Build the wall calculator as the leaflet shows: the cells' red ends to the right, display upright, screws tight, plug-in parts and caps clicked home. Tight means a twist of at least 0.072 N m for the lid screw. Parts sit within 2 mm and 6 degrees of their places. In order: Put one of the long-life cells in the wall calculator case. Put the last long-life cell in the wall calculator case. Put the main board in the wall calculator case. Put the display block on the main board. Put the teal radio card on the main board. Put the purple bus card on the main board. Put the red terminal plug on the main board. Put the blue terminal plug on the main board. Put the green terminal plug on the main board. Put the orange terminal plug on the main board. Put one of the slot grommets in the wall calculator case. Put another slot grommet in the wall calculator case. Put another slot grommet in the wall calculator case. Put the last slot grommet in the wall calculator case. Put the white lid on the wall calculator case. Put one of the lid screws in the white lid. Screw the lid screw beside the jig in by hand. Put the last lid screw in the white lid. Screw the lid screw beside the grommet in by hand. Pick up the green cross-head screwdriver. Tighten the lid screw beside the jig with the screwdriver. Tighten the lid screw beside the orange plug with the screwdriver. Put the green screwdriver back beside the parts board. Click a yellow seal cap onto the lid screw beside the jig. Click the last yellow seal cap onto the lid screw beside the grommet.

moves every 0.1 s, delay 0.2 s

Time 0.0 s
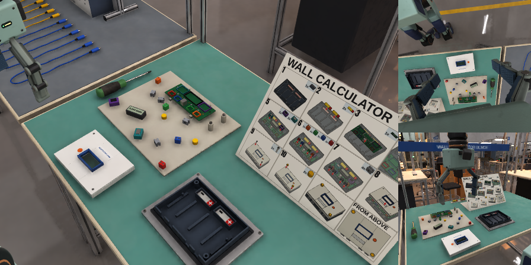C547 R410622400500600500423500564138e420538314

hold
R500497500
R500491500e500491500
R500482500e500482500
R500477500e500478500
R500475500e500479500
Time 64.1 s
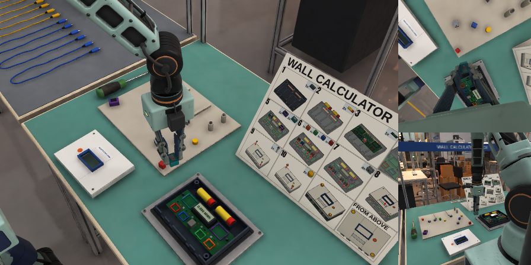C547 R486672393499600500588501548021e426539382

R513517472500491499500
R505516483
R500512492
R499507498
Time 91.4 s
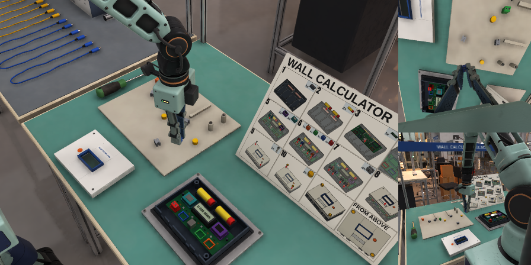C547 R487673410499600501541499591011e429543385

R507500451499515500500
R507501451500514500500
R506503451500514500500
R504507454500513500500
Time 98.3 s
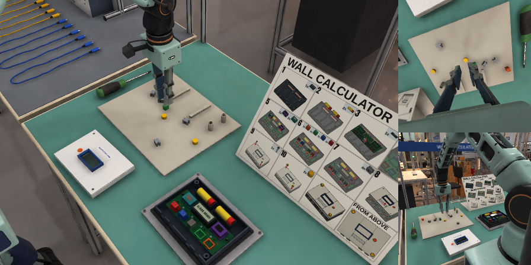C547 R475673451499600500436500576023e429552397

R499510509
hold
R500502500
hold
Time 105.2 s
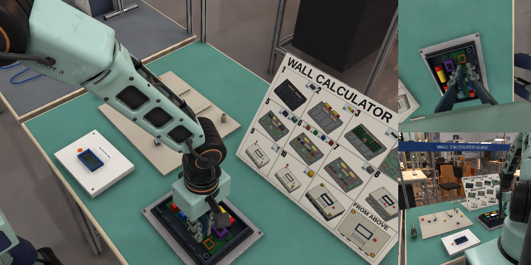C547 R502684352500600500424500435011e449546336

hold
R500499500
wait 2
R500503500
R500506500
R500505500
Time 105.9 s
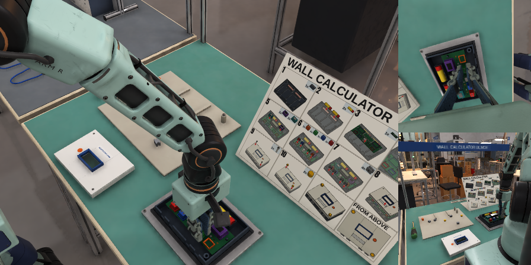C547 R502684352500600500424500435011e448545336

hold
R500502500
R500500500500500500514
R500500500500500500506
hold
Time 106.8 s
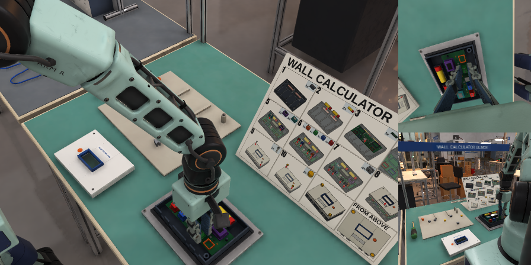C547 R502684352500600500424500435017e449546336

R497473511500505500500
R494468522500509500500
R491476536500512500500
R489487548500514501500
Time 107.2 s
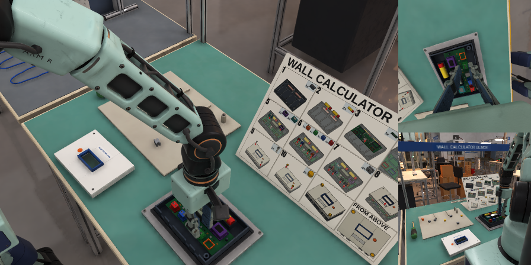C547 R501677354500600500422500437023e445542337

R488496552500515501500
R487499553500515500500
R486500553500515500500
R487500553500514500500
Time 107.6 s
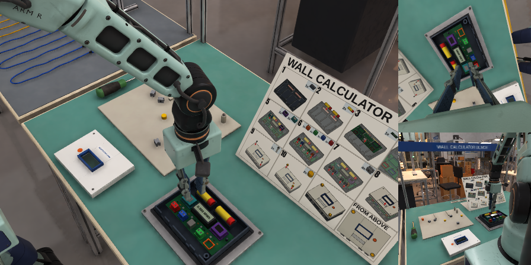C547 R497670373500600500411500454023e440538347

R488500553500514500500
R488500553501515500500
R487500552501515500500
R487500552500514500500
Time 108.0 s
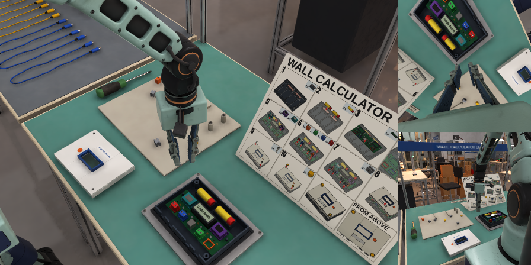C547 R491670396500600499403500475023e439539360

R487500553500514500500
R488501552501514500500
R488501553501515500500
R487500552501515500500
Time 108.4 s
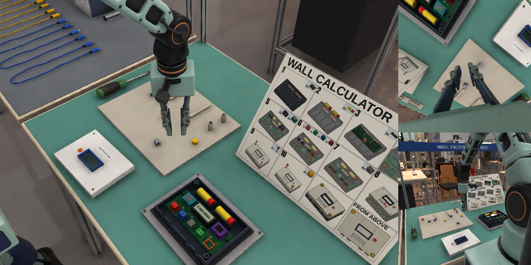C547 R485670419500600499400500497023e437542374

R487500553501514500500
R487500552500514500500
R487500552500514500500
R487500553501514500500
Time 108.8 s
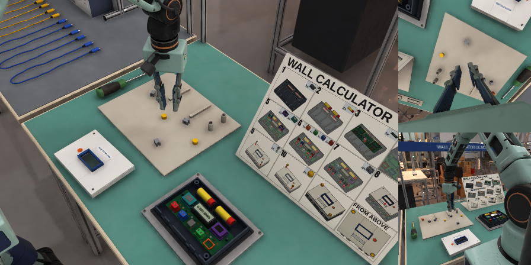C547 R479670442499600500402499519023e435548387

R487500553501515500500
R487501553500515499500
R487503553500514499500
R488505551501514500500
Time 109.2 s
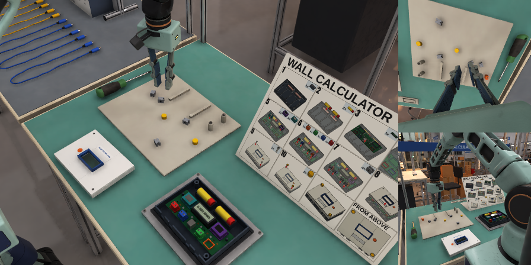C547 R474670465499600500408499540023e432558401

R491510542501511500500
R492515532501508500500
R495515518501505499500
R499512507
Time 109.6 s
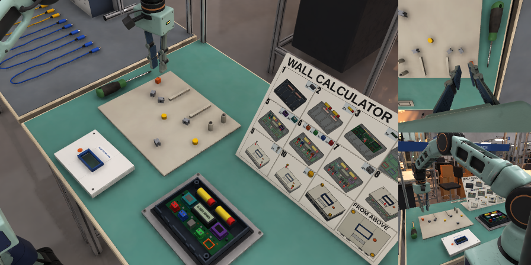C547 R469672486499600499418499558023e429573414

R501507501
hold
hold
hold
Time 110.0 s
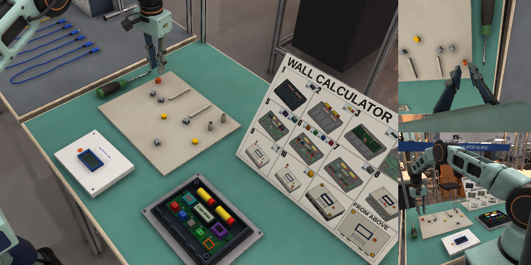C547 R467678490499600500421500561023e428580417

hold
R499507500500499500500
R498514500
R498521500501499501500
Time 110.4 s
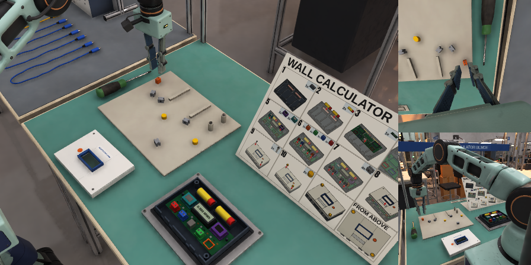C547 R467678490499600500421500561023e428580417

R499523500
R500519500
R500512500
R500505500
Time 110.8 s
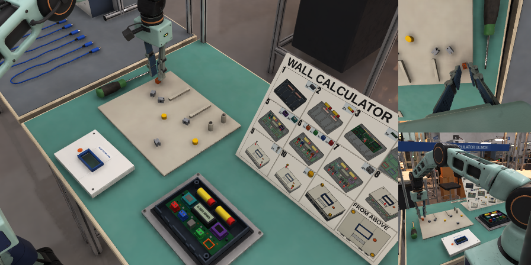C547 R467686490498600501420498560023e429583418

hold
hold
R500500500500500500477
hold
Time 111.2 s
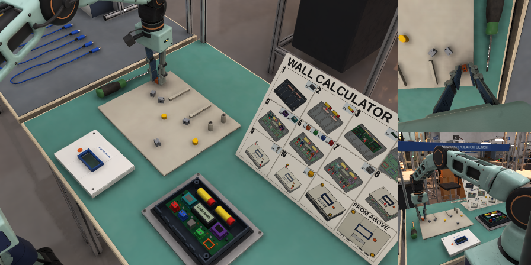C547 R467689490498600501420498560023e429585418

hold
hold
hold
hold
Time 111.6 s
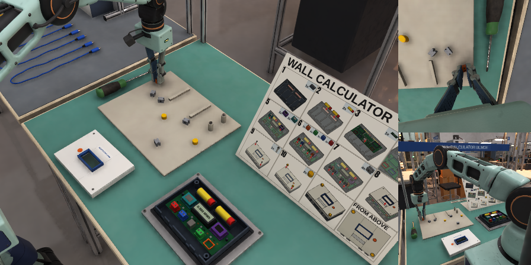C547 R467689490498600501420498560011e429585418

hold
hold
R500492500
R500483499500502500500
R502469495500508500500
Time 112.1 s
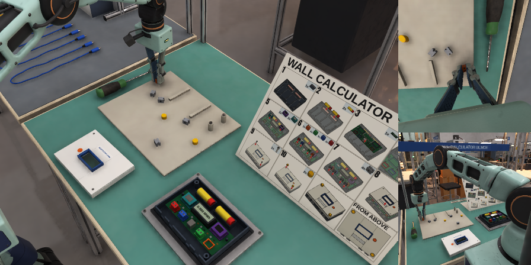C547 R467689490498600501420498560011e429585418

R503461488499513500500
R508461475499516500500
R511469462499518500500
R514482453500518501500
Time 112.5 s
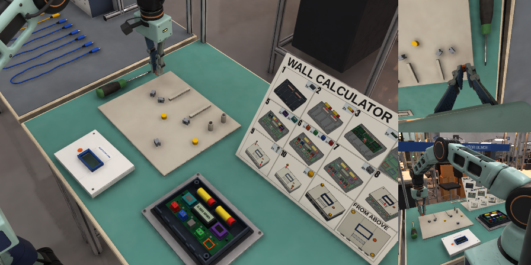C547 R467677488499600501427499568011e428576415

R516492449499518501500
R516499449499518501500
R516500449499518500500
R516500448499517500500
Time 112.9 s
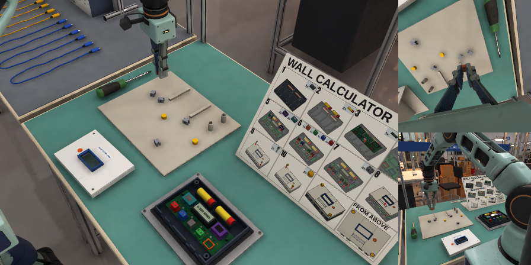C547 R473668469499600501448498585011e428559405

R516499446499518500500
R516500448499518500500
R516500447499518500500
R516500448500518500500
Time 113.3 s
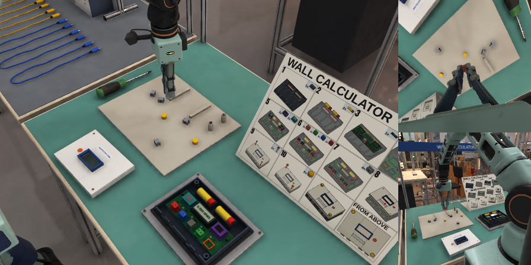C547 R480668446499600501473499596011e429549395

R516500448500518500500
R516500448499517500500
R516500448499518500500
R516500448499518500500
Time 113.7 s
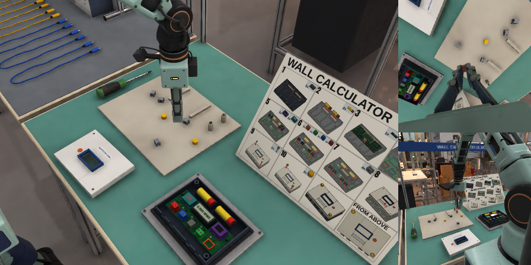C547 R487668424500600501500499600011e430543385

R516499448500518501500
R516500447499518500500
R516500448499517500500
R516500448499518500500
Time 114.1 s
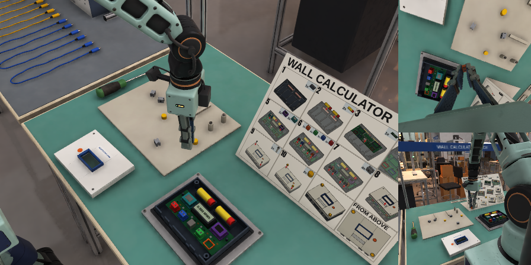C547 R494668401499600501527499596011e432540377

R516500447499518500500
R515501448500517500500
R515502448500517500500
R513508449500518499500
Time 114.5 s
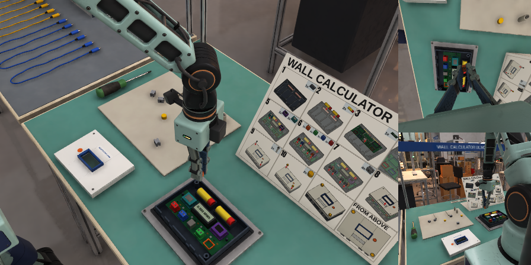C547 R501668378499600500552500586011e436540370

R510515451499517499500
R504522461499512500500
R500525473499507500500
R497522485
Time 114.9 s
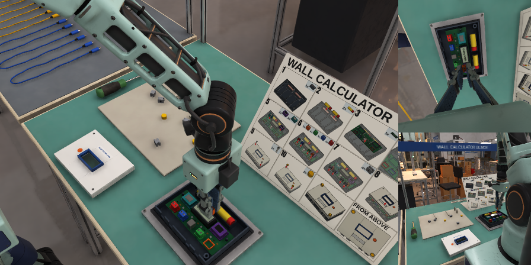C547 R507672356500600501572500570011e442543363

R497514494
R498506498
hold
hold
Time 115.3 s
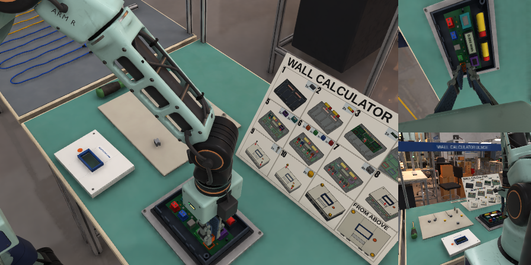C547 R506681348499600500576500565011e448546361

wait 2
R499503499501500500500
R499506498
R499508498
R499507499
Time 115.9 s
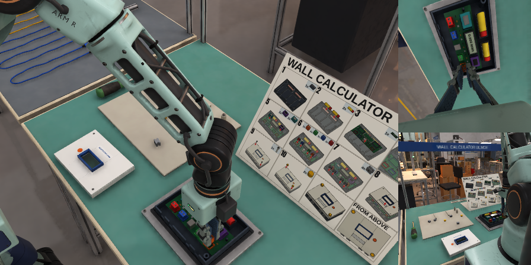C547 R506681348500600500576500565011e448547360

R499506500
R500505500
R500505500
R500504500
